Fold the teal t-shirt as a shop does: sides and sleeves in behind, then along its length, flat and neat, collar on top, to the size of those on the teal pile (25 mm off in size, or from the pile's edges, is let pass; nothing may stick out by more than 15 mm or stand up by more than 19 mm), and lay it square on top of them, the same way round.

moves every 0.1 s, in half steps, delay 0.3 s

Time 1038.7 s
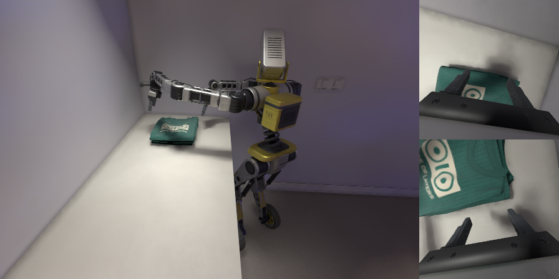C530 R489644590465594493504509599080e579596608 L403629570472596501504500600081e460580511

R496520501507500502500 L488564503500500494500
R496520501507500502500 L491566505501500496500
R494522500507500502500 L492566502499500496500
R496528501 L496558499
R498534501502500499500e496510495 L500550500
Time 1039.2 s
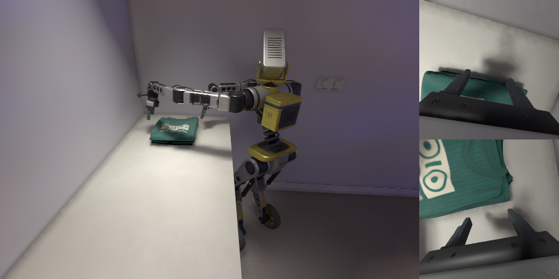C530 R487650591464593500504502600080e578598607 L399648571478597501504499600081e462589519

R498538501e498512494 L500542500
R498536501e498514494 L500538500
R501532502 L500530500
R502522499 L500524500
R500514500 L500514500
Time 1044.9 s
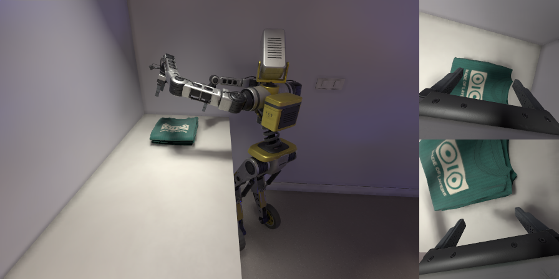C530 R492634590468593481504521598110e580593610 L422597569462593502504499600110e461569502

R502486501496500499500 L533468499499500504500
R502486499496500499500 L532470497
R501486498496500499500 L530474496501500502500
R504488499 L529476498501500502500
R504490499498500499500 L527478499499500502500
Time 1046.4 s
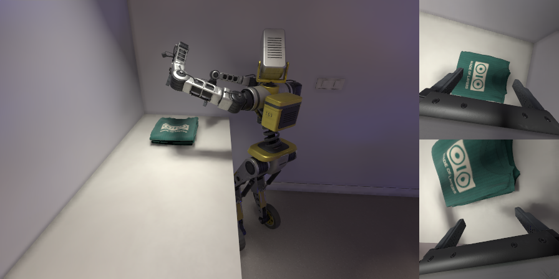C530 R493628589470592474504528596110e580591610 L438583567457590502504500600110e463562500

hold
hold
hold
hold
hold
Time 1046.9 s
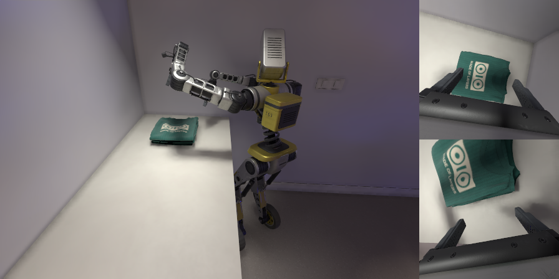C530 R493628589470592474504528596110e580591610 L438583567458591502504500600110e463562500

done
